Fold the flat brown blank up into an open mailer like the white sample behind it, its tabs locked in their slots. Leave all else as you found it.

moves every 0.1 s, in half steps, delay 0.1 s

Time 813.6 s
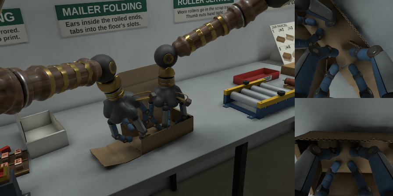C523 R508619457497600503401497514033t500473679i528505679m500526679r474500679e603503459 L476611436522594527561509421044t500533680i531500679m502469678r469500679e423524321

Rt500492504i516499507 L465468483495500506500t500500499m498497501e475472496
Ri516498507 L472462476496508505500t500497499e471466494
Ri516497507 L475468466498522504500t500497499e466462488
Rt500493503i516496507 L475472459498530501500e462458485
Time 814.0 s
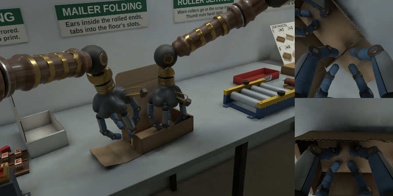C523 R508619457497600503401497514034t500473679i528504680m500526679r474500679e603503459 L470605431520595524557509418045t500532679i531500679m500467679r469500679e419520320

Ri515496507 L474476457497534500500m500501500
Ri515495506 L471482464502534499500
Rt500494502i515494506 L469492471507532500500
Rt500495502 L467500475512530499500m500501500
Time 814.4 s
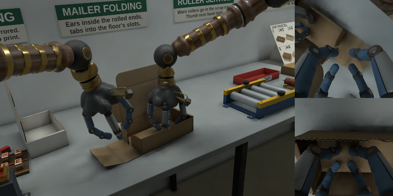C523 R507619457497600503401497514035t500472679i528503680m500526679r474500679e603503459 L463600422526594521532512406044t500532679i531500679m500468679r469500679e410510312

Ri514493506 L465504479513530498500
Rt500496502i514493505 L465506479513530498500
Rt500497502 L466506478514530499500
Ri514492505 L466506478517530500500e491484467
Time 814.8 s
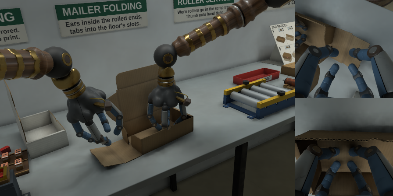C523 R507619457497600503401497514035t500472679i528503680m500526679r474500679e603503459 L456601417531592524513521403043t500532679i531500679m500468679r469500679e408507306

Rt500497501i513491505 L471508477517530500500
Rt500498501 L474528477513524501500
Ri513490505 L474562482505514504500
Ri512489505 L485562486
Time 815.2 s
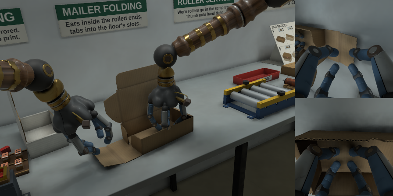C523 R507619457497600503401497514035t500472679i528503679m500526679r474500679e603503459 L449606412535589527493531405043t500532679i531500679m500468679r469500679e407505298

Rt500499501 L496530495
Ri512488504
Ri511488504
Rt500500501i511487504
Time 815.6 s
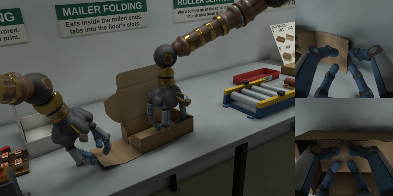C523 R507619457497600503401497514034t500473679i528503679m500526679r474500679e603503459 L448613411535590527492531405043t500532679i531500679m500468679r469500679e409508298

L498506504500502500500
Ri510488504 L491520514500506500500
L493528518e505508534
L502526513
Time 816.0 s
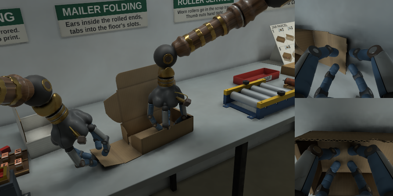C523 R508619457498600503401497514033t500474679i528498679m500526679r474500679e603503459 L446616413536590526489531406043t500532679i531500679m500468679r469500679e410509300

Rt500499501i509493504 L513518511502500499500
L521508512505500496500
Ri509495504 L526504516505500494500t500503501
Ri509496504 L527504517507500490500t500504502
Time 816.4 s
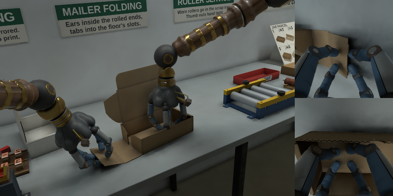C523 R508619457497600503401497514032t500475679i527492679m500526679r474500679e603503459 L449618416537589527490533406040t500528677i531500679m500468679r470500678e411511303

Ri509501505 L525494514511500485500t500505502r498500501
Ri509503505 L518478507515500479500
Ri509505505 L512466506515500477500t500504502
Rt500497501i509506505 L509464506513500481500
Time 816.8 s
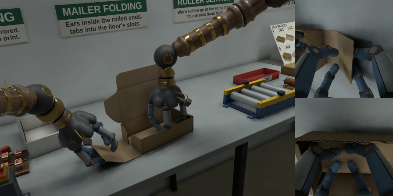C523 R508619457498600503401497514032t500475679i527491678m500526679r474500679e603503459 L453615419548581534494542409045t500533679i531500679m500468679r468500679e414516300

Ri509507505 L509466506511500485500t500499500r501500500
Rt500496502i509508506 L510468507509500486500t500498499r501500499e509510486
Ri509510506 L513466508509500489500t500498499e506506491
Rt500495502i510511506 L519464509507500490500t500498499
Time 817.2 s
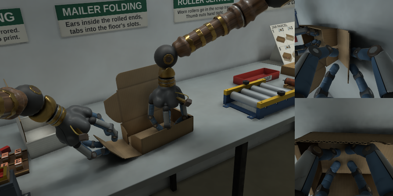C523 R508619456498600503401497513031t500475678i526492678m500526679r474500679e603503459 L455606420557571541500550414045t500533680i531500679m500468679r468501679e417519294

Ri510512506 L524464510507500490500t500498499r501499499
Ri511513506 L525464511506500491500t500498499
Rt500495503i511514506 L533462518506500491500r502499500
Rt500494503i512515506 L550456528506500491500e502506513
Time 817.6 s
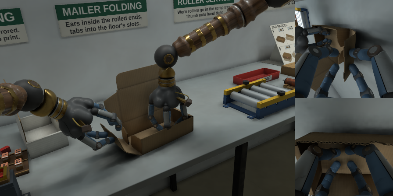C523 R508620456498600503401497513032t500475678i525492678m500526679r474500679e603503459 L460599423561565544503554416043t500531679i531500679m500468679r468501679e419521293

Ri512516506 L560462535507500490500e507512522
Ri512514506 L563474538508500487500
Rt500493503i513515506 L565492542509500486500r502499499
Ri513516506 L566512543511500485500
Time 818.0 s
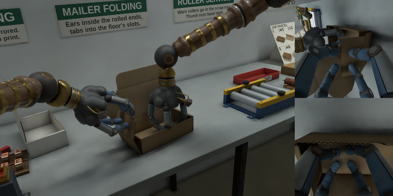C523 R508620456498600503401497513031t500476678i525493678m500526679r474500679e603503459 L473591431567557548508558419043t500531679i531500679m500468679r469500679e421523296

Rt500492503 L542518527511500485500i498500499m500502499r502500499
Ri514518506 L496510498511500485500t500495498i491500496m500509496r508500497
Rt500492504i514518506 L464512482511498485500t500490495i484500492m500517492r515500493e531526478
L456532477511498485500t500485493i476500488m500524488r523500488
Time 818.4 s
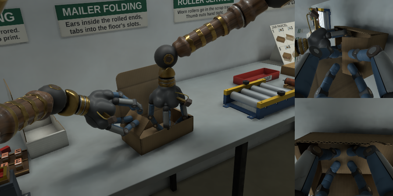C523 R508620456498600503401497513032t500475678i525499678m500526679r474500679e603503459 L477594435573545552515563424033t500526677i526500676m500474677r475500677e430533299

Rt500492504i515515505 L465552483509500489500t500485492i477500487m500523487r523500487
L485566493t500490495i486500492m500514492r515500492
Ri515511506 L499554498t500497499i494499497m500507497r507499497
L503528500t500502503i500499502m500500502r500499502
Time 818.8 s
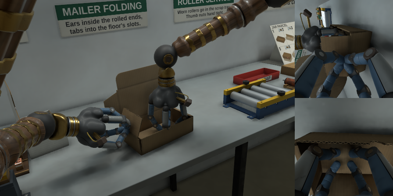C523 R508619456498600503401497514032t500475678i526506678m500526679r474500679e603503459 L471605432576537554519566428004t500514670i510501669m500490669r491501669e438539299

Ri515509506 L501506502498500501500t500513508i517499510m500484509r483499509
Rt500492504i515503506 L503500500m500484509r483500509
Ri514501505 Lm499484507r487499506
Rt500492503i514499506 Li513499506m499487506
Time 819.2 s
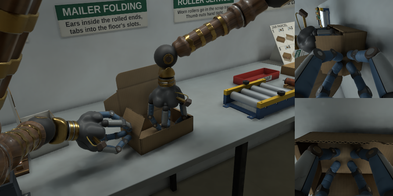C523 R508619456498600503401497514033t500474679i526509679m500526679r474500679e603503459 L470607431575537554519566427025t500526678i519500675m501481675r476500678e439540300

Ri514498506 Li512500506m499487506
Rt500493503i514497506 Li512500505m499488505
Ri514497506 Li512500505m499489504
Ri514495505 Li510500504m499493503
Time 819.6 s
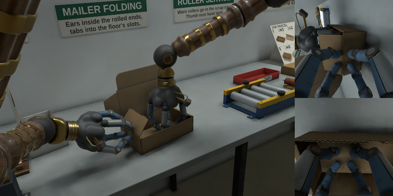C523 R507619456498600503401497514034t500473679i526508679m500526679r474500679e603503459 L470606431575537554519566427036t500527679i526500678m500471679r474500679e439540299

Rt500495503i514494505
Ri514493505 Lm499499501
Ri514492506 Li503501502m499501500
Ri513491506 Li500502501m500502500
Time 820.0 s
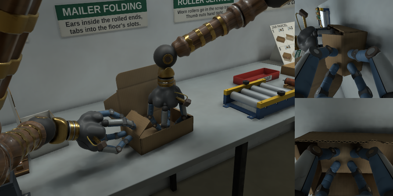C523 R508619456498600503401497514034t500473679i528507679m500526679r474500679e603503459 L471606431575537554519566427040t500527679i533499681m500468681r474500679e439540300

Ri512493505 Lt500502500i501502500m500500499r497500500
Rt500496502i512492505 L507502502497500502500i501502499m500500499
L507504502496500505500t500502500i500502499m500501499e489492505
Ri511491505 L510504503498500507500t500504500i502502499m500499499r496500500e486490505
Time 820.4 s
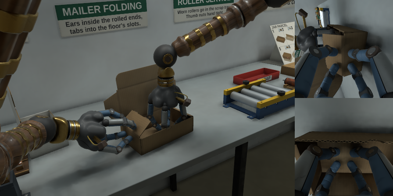C523 R507619456498600503401497514034t500473679i528506679m500526679r474500679e603503459 L471607432575538554519565427041t500529679i533499681m500468680r471500679e439540300

Ri511490505 L510506503496500505500e489492505
Rt500497502i511489505 Li501502499m499499499e495496506
Ri510488505 Li500503499
Rt500498502i510487504 L506512501
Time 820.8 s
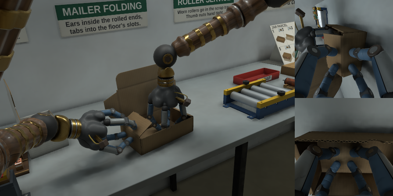C523 R507619456498600503401497514034t500473679i528506679m500526679r474500679e603503459 L471607432574540554518565426046t500532679i534499679m501467679r469500678e437539300

Ri510486504 L507520500
Ri509485504 L507526500i498504499
Rt500498501 L507528502i498504499m497502499
Ri509488503 L507528502498502501500t500497499i492503497m497508497r503500499
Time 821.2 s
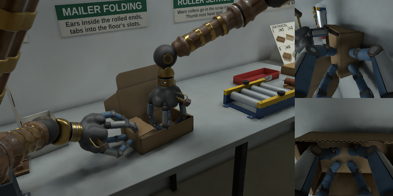C523 R508619456498600503401497514034t500473679i528500679m500526679r474500679e603503459 L471610432574540554518565426049t500532678i538497680m503463680r469500678e438539301

L507526502t500495498i488503495m496512495r506500498
Ri508492504 L508522501t500495498i485504495m495515495r506501498
Rt500498501i508494504 Lt500496498i483505494m494516494r505501498
Ri508495504 Lt500497499i483505494m494517494r505501499
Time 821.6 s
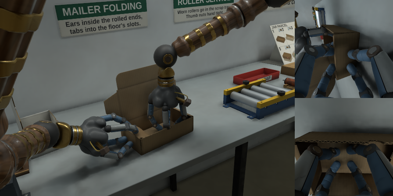C523 R508619456498600503401497514033t500474679i527494679m500526679r474500679e603503459 L471613432575540553518565426045t500527676i539495680m506462680r475499675e440540303

Ri508495504 Lt500497499i482505493m494518493r505501499
Rt500498502i509500505 L508508501500500503500
Ri509502505 L510486503493500510500i483505494
Ri509504505 L510462503485502521500m494516494r504500499
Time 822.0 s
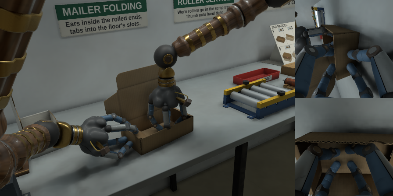C523 R508619456498600503401497514032t500474678i526491678m500526679r474500679e603503459 L471613432574542553517565426044t500527676i538496679m505463680r476501675e439540302

Ri509505505 L512462503482502526500t500498499i487503495m496513495r502498499e428440503
Ri509506505 L514476505482500526500t500500501i496502498m498505498r500498500e430438519
Rt500496502i509507505 L511486505482500526500t500508504i507501504m499493504r490498505
Ri509508505 L511488505484500526500m499490505r489498505
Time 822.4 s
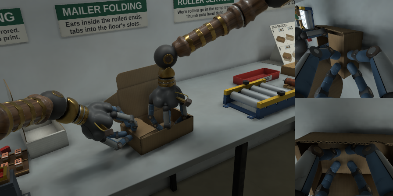C523 R508619456498600503401498514031t500475678i526492678m500526679r474500679e603503459 L473607433564562545505555417030t500525676i525500675m501476675r476502675e426529302

Rt500495502i509509505 L509494506486500528500t500506502m499490504r489497504
Ri509510505 L509500506486500528500t500502500m500497501r493497502
Ri510511505 L511504505486498528500r499500501
Rt500494503i510513505 L510504503487498529500r502501500e481460559
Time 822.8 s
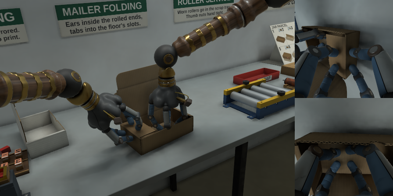C523 R508619456498600503401497513031t500475678i526493678m500526679r474500679e603503459 L474607433549579537495545411046t500533679i532500679m500466679r465499680e415517311

Ri510510505 L508504504487498529500m500501500r503501499e488466561
Ri510511505 L508506504487498529500e496476562
Rt500493503i510512505 L508510504489498525500
Ri510513506 L505512504490498520500
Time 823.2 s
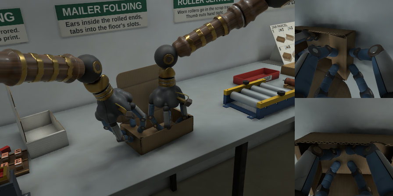C523 R508620456498600503401497513031t500476678i526493678m500526679r474500679e603503459 L475608434530591528488533406046t500533679i532499679m500467679r467500679e412510323

Rt500492503i510514506 L504514502490500517500
L504514502490500517500t500499500
Ri511515505 L504516502490498517500i500502500
Ri511516505 L504518502492498516500
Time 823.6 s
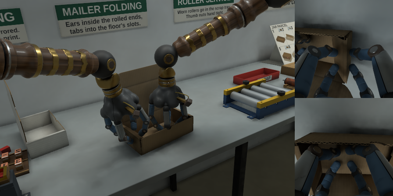C523 R508620456498600503401497513032t500475678i526493678m500526679r474500679e603503459 L475612434517596520485523404045t500532679i533499679m500467679r467500679e414509335

Ri511517505 L504518502492500516500
Rt500492504i512518505 L504518502490500517500
Ri512517505 L504524502490500517500
Rt500492504 L503530500492500516500t500498500m500503500r503500500
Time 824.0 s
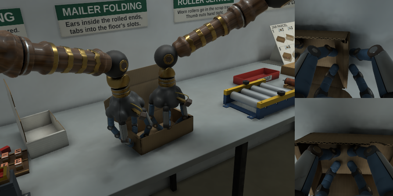C523 R508620456498600503401498513032t500475678i525501678m500526679r474500679e603503459 L476616435505599513483514402045t500532679i533499679m500467679r467500679e418509344

L500522497494500512500t500495500i499501500m500506500r506500500e518498531
Rt500491504i513511505 L499508496498500507500t500493500m500501499r508500499
L496500495t500489500r511500500
Ri513509505 L496500495t500497498i493501497m499509496r505500497
